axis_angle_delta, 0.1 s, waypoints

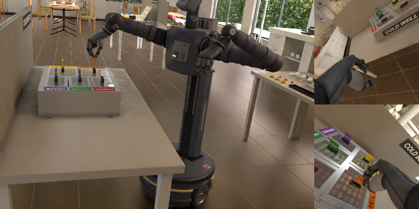R 619 -173 206, 3 -3 -100, 87 -50 4, 0, tips 15 40 124, 23 54 125, 7 53 125, -10 43 56, -22 42 51. L 371 372 220, 0 -1 -100, -96 26 0, 24, tips 15 -27 124, 23 -67 126, 7 -66 126, -10 -40 66, -21 -39 59. Base. Camera 1603 1252 576, -68 -65 -34, -71 70 9

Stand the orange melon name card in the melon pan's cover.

right position: -0.1 -0.1 -0.6; rotation: 0.33 0.00 0.94 1.1; thumb: 0.2 1.4 -0.5; index: -0.1 -0.7 -0.3; middle: -0.1 -0.6 -0.3; ring: 0.0 0.0 0.0; little: 0.1 -0.1 0.0
left position: 0.0 -0.2 0.1; gripper: 2.5; thumb: 0.0 0.1 0.0; middle: 0.0 0.0 0.0; little: -0.1 0.0 -0.2
base: -0.1 0.0 0.1
